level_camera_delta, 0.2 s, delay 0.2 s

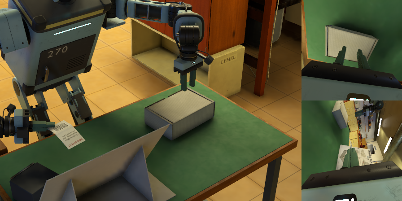R -341 977 1380, 97 13 20, 13 -99 2, 0. L 138 963 1622, 2 100 0, -74 1 -68, 34. Base. Camera 1145, 0 54 84, 100 0 0

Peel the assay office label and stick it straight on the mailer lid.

R581494573499504503499 L500500500 B500500500
